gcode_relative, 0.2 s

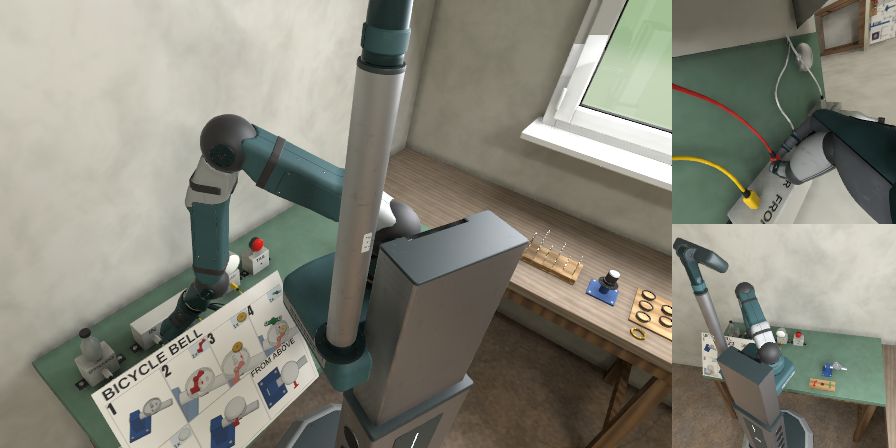R 343 390 39, 62 -7 -78, -30 90 -32, 0, tips 15 37 124, 17 58 125, 6 45 63. Camera -432 452 953, 66 -43 -61, -49 -87 9

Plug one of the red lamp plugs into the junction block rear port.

G91 G1 X3.8 Y2.1 Z-0.1 A-2.3 B-0.2 C2.2 S0.0
M100 (thumb) 0.1 2.3 -0.8
M100 (index) 0.1 -1.9 -0.9
